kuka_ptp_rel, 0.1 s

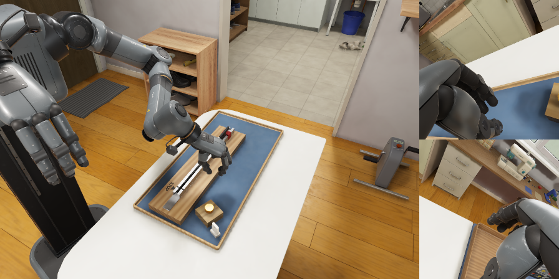R joints 94 63 -57 107 -102 93 -116, 503 -52 1236, 0 0 -100, 100 0 0, 96, tips 17 -13 122, 29 106 123, 6 107 125, -18 107 121. L joints 11 58 -36 119 10 -84 88, 531 319 900, 6 4 -100, -77 -63 -7, 18, tips 16 -29 124, 25 -64 125, 6 -64 125, -13 -40 67. Torso joints 699. Base. Camera 908 -149 1541, -49 58 -65, 76 65 0

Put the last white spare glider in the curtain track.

L: PTP_REL {A1 3.39, A2 -3.84, A3 -1.46, A4 -3.30, A5 -0.87, A6 -3.90, A7 2.25}
L: GRIP(18.3)
